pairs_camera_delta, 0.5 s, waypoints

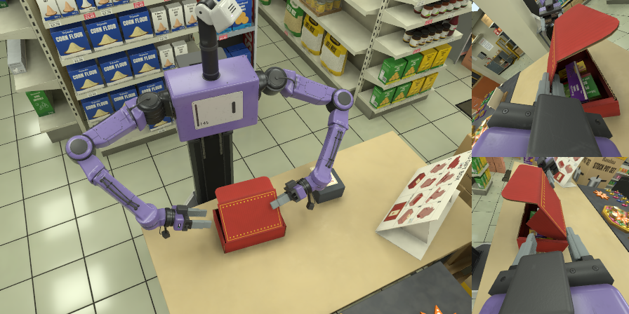R -113 229 1400, 92 9 37, 30 43 -85, 62. L 145 182 1449, -87 47 -12, -18 -7 98, 8. Base. Camera 2181, -1 -64 -77

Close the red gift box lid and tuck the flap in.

R: position x=+11 y=-62 z=-35 rotation rx=+4.3 ry=-17.3 rz=+15.7 grip=+11 | L: position x=+0 y=+1 z=+1 rotation rx=+0.0 ry=-0.6 rz=+0.2 grip=-2 | base forward=+0 left=+0 turn_left=+0.0
